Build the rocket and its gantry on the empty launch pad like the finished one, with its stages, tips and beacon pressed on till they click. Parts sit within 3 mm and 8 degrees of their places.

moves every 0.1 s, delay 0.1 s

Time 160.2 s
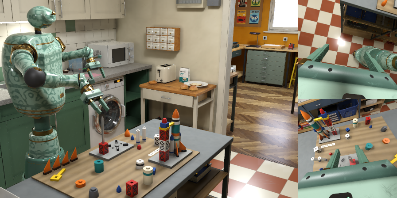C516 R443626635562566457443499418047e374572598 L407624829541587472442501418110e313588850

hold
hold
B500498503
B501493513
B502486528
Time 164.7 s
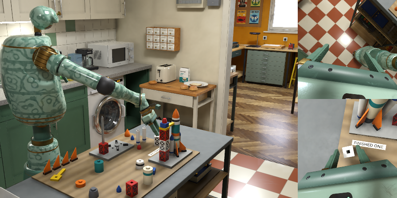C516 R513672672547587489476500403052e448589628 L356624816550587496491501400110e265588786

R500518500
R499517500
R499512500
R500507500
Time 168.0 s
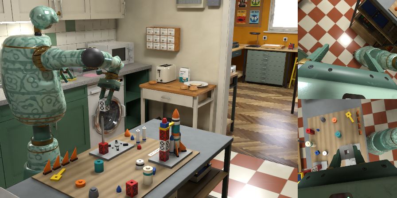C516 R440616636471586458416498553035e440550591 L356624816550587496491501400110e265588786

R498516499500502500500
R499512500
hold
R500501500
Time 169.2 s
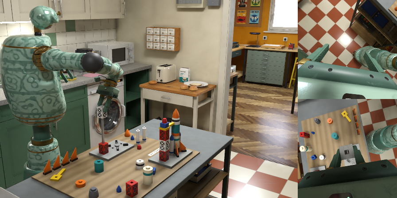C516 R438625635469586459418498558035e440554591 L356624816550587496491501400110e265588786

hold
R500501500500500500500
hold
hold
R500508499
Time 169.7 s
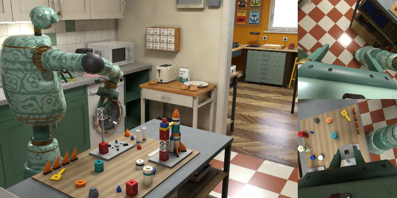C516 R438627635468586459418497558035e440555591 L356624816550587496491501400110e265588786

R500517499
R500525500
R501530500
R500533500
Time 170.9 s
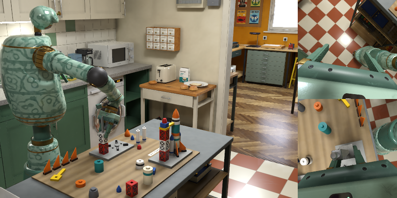C516 R438661635468586459419497558035e444572599 L356624816550587496491501400110e265588786

R500502500
hold
R500498499
R500491500
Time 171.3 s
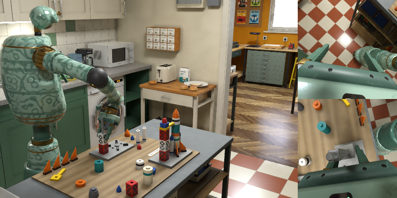C516 R438662635468586459419497558047e444573599 L356624816550587496491501400110e265588786

R500484500
R500474500
R500466500
R499460500
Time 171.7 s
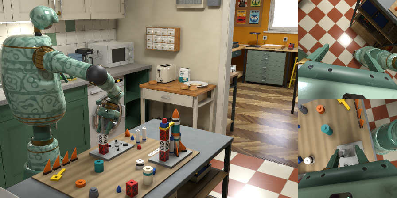C516 R438653635469586459418498558047e443569597 L356624816550587496491501400110e265588786

R500458499
R500458500
R500461500
R500467500
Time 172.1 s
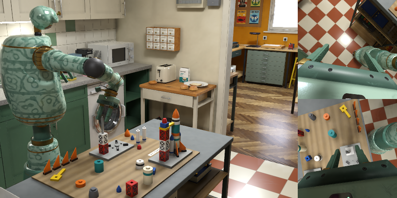C516 R438636635469586459418498558047e442561593 L356624816550587496491501400110e265588786

R499474499
R499482500
R500488500
hold
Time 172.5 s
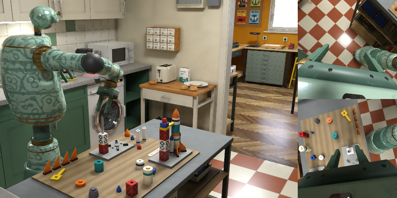C516 R438626635469586459418498558047e440555591 L356624816550587496491501400110e265588786

hold
hold
B500500495
B501500482
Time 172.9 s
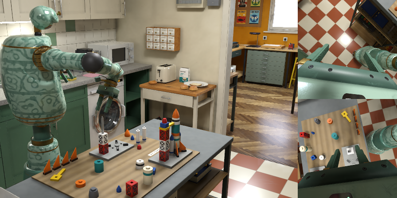C516 R438625635468586459418497558047e440554591 L356624816550587496491501400110e265588786

B502499464
B503498449
B504498442
B504499442
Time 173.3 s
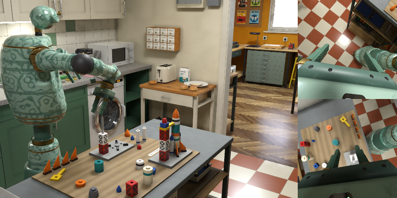C516 R433625624464585463426498567047e431554582 L372624813549587490480501402110e276588793

B503499450
B502499465
R499499500 B501500484
hold
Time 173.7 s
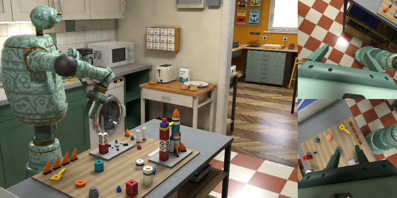C516 R425625613459586468435497576047e416554570 L390624808547587484467501406110e293588802

hold
hold
hold
hold
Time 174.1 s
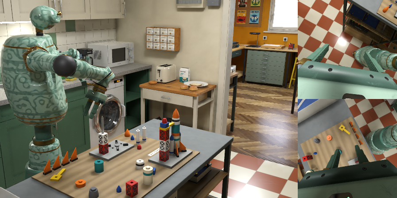C516 R425625613459585468435497576047e416554570 L390624808547587484467501406110e294588802

R501496497500499499500
R502494492501497499500
R504499482503494497500
R507508471504491496500
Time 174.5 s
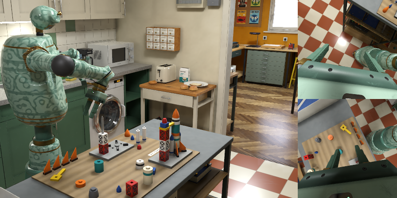C516 R426624610461587468433497574047e414554568 L390624808547587484467501406110e294588802

R510516459506487494500
R512521451507485493511
R512524447508483493500
R512527447508482494500
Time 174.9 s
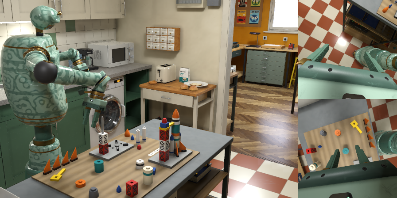C516 R430631592475593472420497559058e399559559 L390624808547587484467501406110e294588802

R512530448509483494500
R513533449509483494500
R512535451509483495500
R511536452509484496500
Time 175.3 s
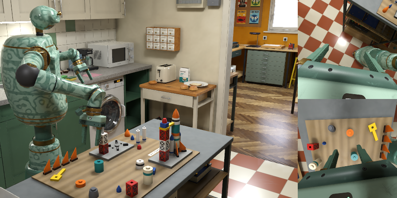C516 R436645571489598481407497537058e384561553 L390624808547587484467501406110e294588802

R511538453510484496500
R510539456510485496500
R509536461508487497500
R508532466506489498500
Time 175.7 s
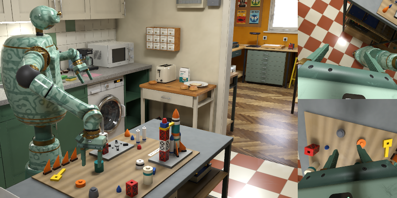C516 R440661551496600494401497516058e384562553 L390624808547587484467501406110e294588802

R507528474505491498500
R505524482504493498500
R503518490
R501513497
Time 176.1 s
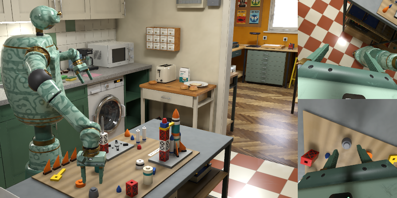C516 R443673541498600501400498503058e394567557 L390624808547587484467501406110e294588802

R501507500
hold
hold
hold
R500504501
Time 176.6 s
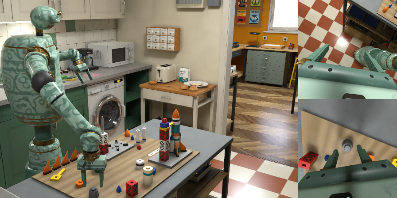C516 R443676541499600501400499504058e396569558 L390624808547587484467501406110e294588802

R500510501
R500518501
R500524500
R500522500
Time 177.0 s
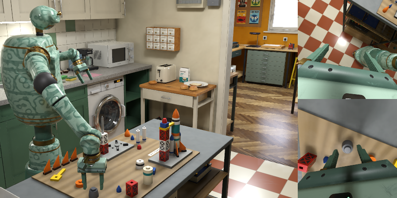C516 R443680541499600501400499504058e399571560 L390624808547587484467501406110e294588802

R499516500
R500508500
R500503500500500500460
R500500500500500500460
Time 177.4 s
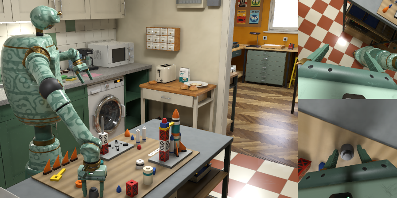C516 R443687541499600501400499504058e402577563 L390624808547587484467501406110e294588802

R500500500500500500460
hold
R500498500
R500492500
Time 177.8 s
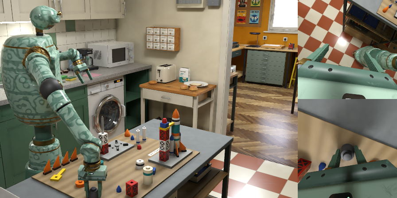C516 R443687541499600501400499504040e402577563 L390624808547587484467501406110e294588802

R500486501500499500500
R505483506500496500500
R511484512500492500500
R519485521500486500500
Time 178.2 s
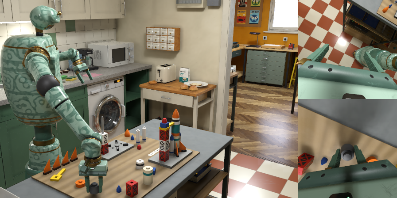C516 R444682543499600501400499499040e400574561 L390624808547587484467501406110e294588802

R526485529500481500500
R530486537500476500500
R531489541500473500500
R529491544500471500500e521498512
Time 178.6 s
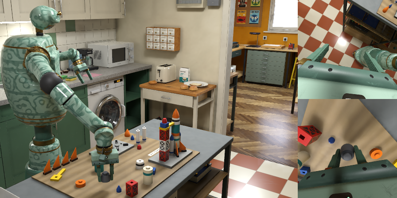C516 R456676556499600501405499469040e403571562 L390624808547587484467501406110e294588802

R527493545500470500500
R524494546500470500500
R521494547500470500500
R517494548500470500500
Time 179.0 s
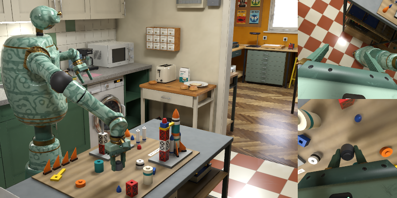C516 R467673576499600500428499430040e412571568 L390624808547587484467501406110e294588802

R513494549500470500500
R510495550501469500500e516499515
R507496550501469500500e518499517
R503497550501469500500
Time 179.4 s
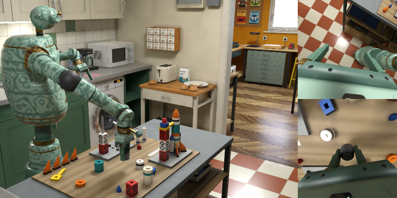C516 R472671597498600501468500405040e419571574 L390624808547587484467501406110e294588802

R499497550500469500500
R496498550500470499500
R493500551501470499500
R488501550500470500500
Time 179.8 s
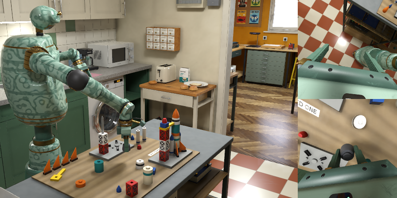C516 R471670619499600501514501401040e425572581 L390624808547587484467501406110e294588802

R485502550500470500500e515502522
R483503550500471500500
R481503548500472500500
R479504543501475501500
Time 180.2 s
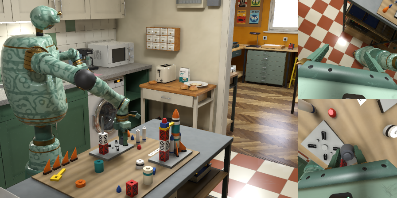C516 R464671641499600500556501417040e431573590 L390624808547587484467501406110e294588802

R480504538501478500500
R483505531500482500500
R486506524500486500500
R491512514500492500500
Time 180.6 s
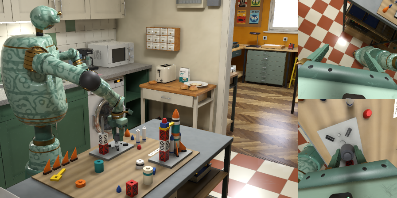C516 R456673656498600501578502438040e435576599 L390624808547587484467501406110e294588802

R496517506500497500500
R499516502
R500511500
R499506500
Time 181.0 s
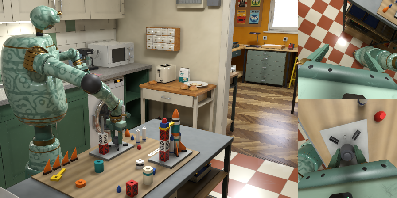C516 R454680659498600501582502442040e435581604 L390624808547587484467501406110e294588802

hold
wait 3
R501499499
hold
hold
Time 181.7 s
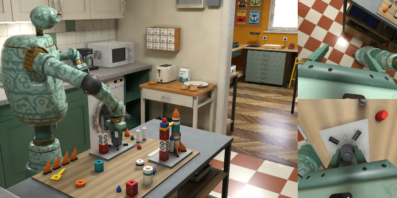C516 R454681659498600501582502442040e435582604 L390624808547587484467501406110e294588802

hold
R500501500
R500502501
R500504501
R500506500
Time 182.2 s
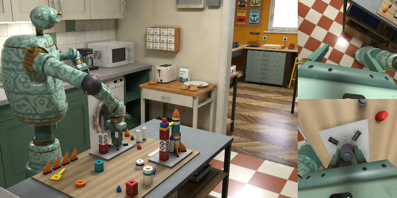C516 R454681659498600501582502442040e435582604 L390624808547587484467501406110e294588802

R500508499
R499509500
R500509500
R499510500
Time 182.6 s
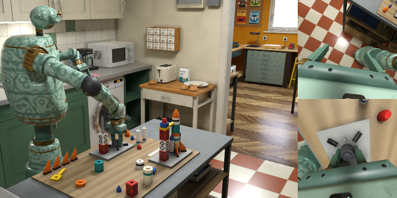C516 R454684659498600501582502442040e435584605 L390624808547587484467501406110e294588802

R499513500
R499515499
hold
hold
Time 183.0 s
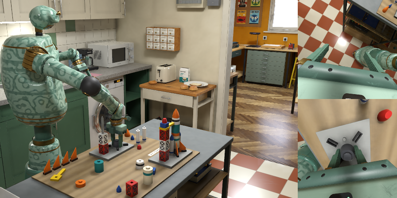C516 R454684659498600501581502442040e435584605 L389624808547587484467501406110e294588802

R499510500
R499505500
R499502500e501498502
R499500500
hold
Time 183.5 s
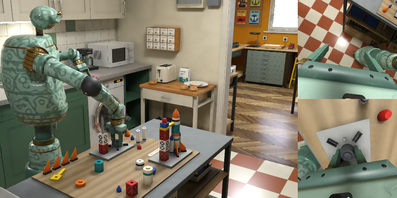C516 R454684659498600501581502442040e435584605 L390624808547587484467501406110e294588802

R500500500500500500513
hold
hold
hold
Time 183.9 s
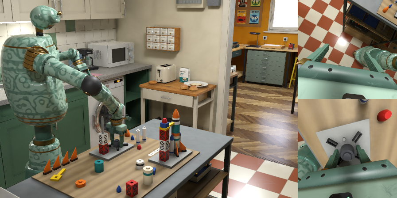C516 R454684659498600501581502442053e435583606 L390624808547587484467501406110e294587802

R499498500
R499490500
R500481499
R502475497500501500500
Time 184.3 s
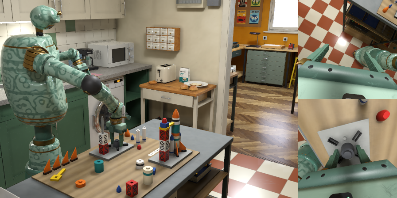C516 R454681659498600501581502442053e435582605 L390624808547587484467501406110e294587802

R504472493501504500500
R510476481503510498500
R516481468504516496500
R521485457505522495500
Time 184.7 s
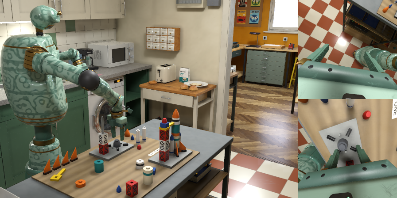C516 R457671653501600504575502434053e434575598 L390624808547587484467501406110e294587802

R525487450506525494500
R527487448505526493500e478488465
R527487447504526492507
R527488447503526492500
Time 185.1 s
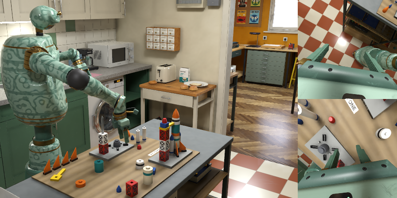C516 R468665632513599509546502411056e426571581 L390624808547587484467501406110e294588802

R528489446502526491500
R527491445501527491500
R527492445501527491500
R527494445500527491500
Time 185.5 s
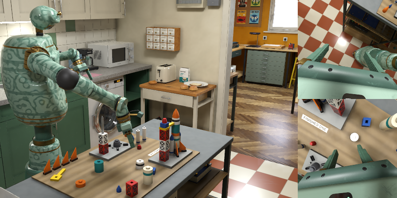C516 R481661609528596503507501400060e417569572 L390624808547587484467501406110e294588802

R527496444498526491500e498499498
R526498445498526491500
R524500447497525491500
R520502454496522493500
